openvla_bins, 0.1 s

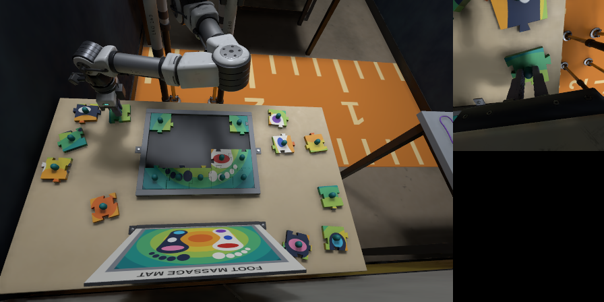R -374 -142 781, -12 43 90, -14 -90 41, 16. Base. Camera 711, 12 -43 -89

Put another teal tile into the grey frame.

136 125 119 129 123 118 1 128 128 128
